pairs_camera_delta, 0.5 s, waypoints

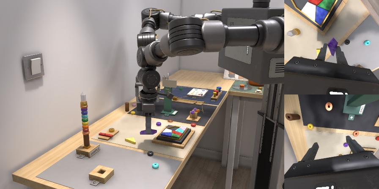R 28 24 1410, 1 95 30, 99 2 -11, 90. L 25 135 1124, 0 96 29, -2 29 -96, 29. Base. Camera 542, -1 -96 -29

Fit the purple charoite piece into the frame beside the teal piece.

R: position x=+0 y=+0 z=+0 | L: position x=+89 y=-26 z=+99 rotation rx=+0.2 ry=-1.9 rz=-0.7 grip=-5
